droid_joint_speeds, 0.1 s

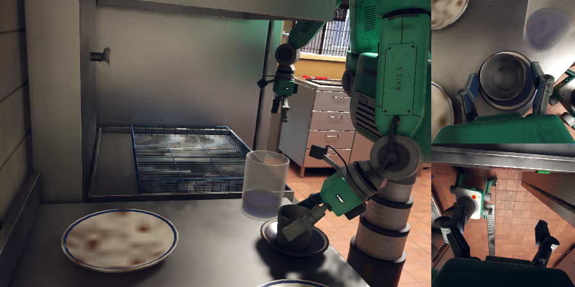R joints 170 -13 -6 144 28 -30 -28, 294 -288 106, 0 0 -100, 0 -100 0, 116. L joints 144 0 -28 140 -62 52 -161, 420 351 53, 60 -30 -74, -45 -89 0, 92. Torso joints 255. Base. Camera 656 966 390, -11 -95 -30, -99 9 9

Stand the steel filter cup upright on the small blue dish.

[0.00, 0.00, 0.00, 0.00, 0.00, 0.00, 0.00, 0.00, 0.44, -0.08, -0.12, 0.06, -0.48, -0.21, 0.44, 0.21, 0.000, 0.000, 0.000, 0.00]
